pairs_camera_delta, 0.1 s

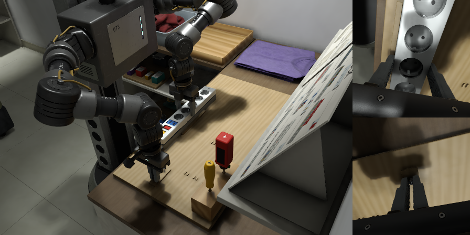R -72 199 1106, 6 77 64, -81 -33 48, 8. L 39 -29 1329, 10 79 61, 80 30 -51, 57. Base. Camera 1659, -7 -77 -64

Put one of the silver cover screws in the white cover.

R: position x=+0 y=+0 z=+0 grip=-8 | L: position x=+1 y=+4 z=+2 rotation rx=+2.0 ry=-1.1 rz=+1.1 grip=-10 | base forward=+0 left=+0 turn_left=+0.0
